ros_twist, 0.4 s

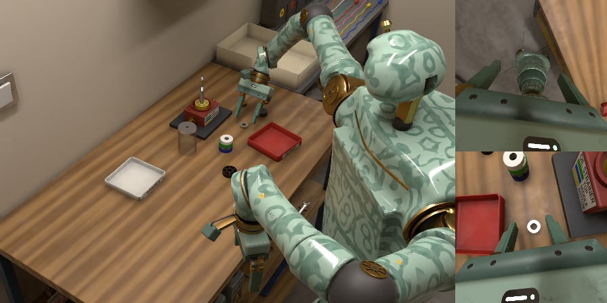R 203 -637 40, 41 43 -81, 72 -69 0, 54. L 399 101 237, 0 0 -100, 0 -100 0, 110. Base. Camera 628 762 1118, -20 -74 -64, -97 22 4

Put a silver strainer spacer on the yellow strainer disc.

right_twist: {linear: {x: 0.003, y: 0.000, z: -0.025}, angular: {x: 0.00, y: 0.02, z: 0.00}}
right_gripper: {position: 0.042}
left_twist: {linear: {x: 0.000, y: 0.000, z: 0.000}, angular: {x: 0.00, y: 0.00, z: 0.00}}
left_gripper: {position: 0.110}
cmd_vel: {linear: {x: 0.000, y: 0.000}, angular: {z: 0.000}}
